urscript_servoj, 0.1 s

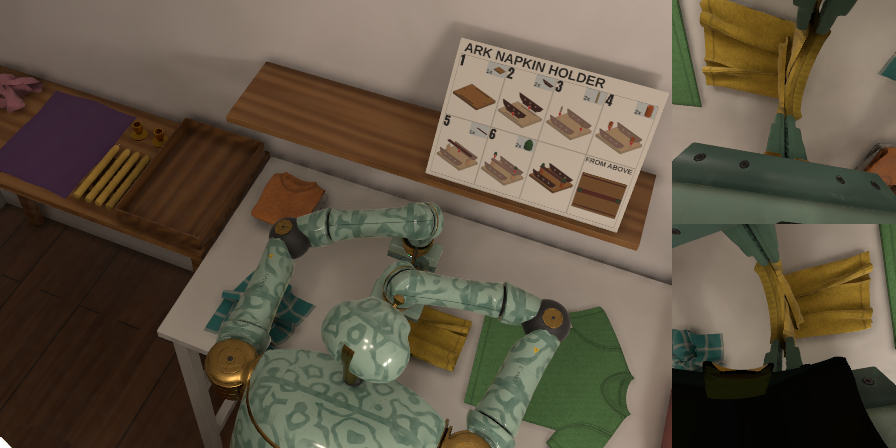R joints 126 16 -79 119 129 -112 140, 446 13 136, 26 14 -96, 4 -99 -13, 7. L joints 118 9 -76 84 146 -138 -52, 560 12 136, 4 5 -100, 0 100 5, 2. Torso joints 120. Base. Camera -483 -244 1648, 57 24 -78, 40 -92 1
servoj([2.1958, 0.2730, -1.3850, 2.0825, 2.2595, -1.9485, 2.4408]) # right
rq_move(238) # right
servoj([2.0657, 0.1608, -1.3214, 1.4607, 2.5396, -2.4167, -0.9044]) # left
rq_move(250) # left
set_torso([0.120])
set_base([0.000, 0.000, 0.0000])

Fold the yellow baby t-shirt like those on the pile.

servoj([2.1026, 0.4456, -1.3187, 2.2243, 2.2157, -1.9332, 2.3894]) # right
servoj([2.0787, 0.0224, -1.3537, 1.3554, 2.4943, -2.4190, -0.8834]) # left
rq_move(252) # left
set_base([0.000, 0.000, 0.0001])
